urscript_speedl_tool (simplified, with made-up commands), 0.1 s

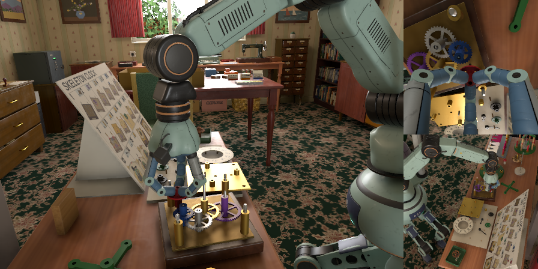R -53 286 478, 0 100 -1, -80 0 60, 8, tips 0 -13 132, 10 6 132, -10 5 132. Base. Camera 360, -1 33 94, 100 2 0

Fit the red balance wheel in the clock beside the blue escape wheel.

speedl(in_tool([0.000, 0.000, 0.023, 0.00, 0.00, 0.00]), a=5)
rq_move(255)
set_thumb([0.000, 0.000, 0.000])
set_index([0.000, 0.000, 0.000])
set_middle([0.000, 0.000, 0.000])
set_base([0.000, 0.000, 0.00])
